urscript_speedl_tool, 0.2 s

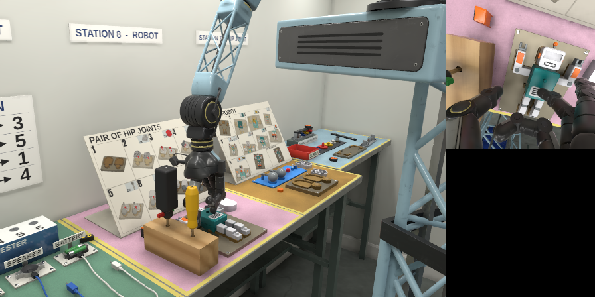R -45 437 917, 4 100 -5, 47 2 88, 69, tips 0 -47 176, 30 110 169, 0 44 178, -30 -25 119. Camera 510, 0 27 96, 100 -1 0

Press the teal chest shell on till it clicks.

speedl(in_tool([0.002, -0.002, 0.025, 0.00, 0.00, 0.00]), a=5)
rq_move(141)
set_thumb([0.000, 0.000, 0.000])
set_index([0.000, 0.000, 0.000])
set_middle([0.000, 0.000, 0.000])
set_ring([0.000, 0.000, 0.000])
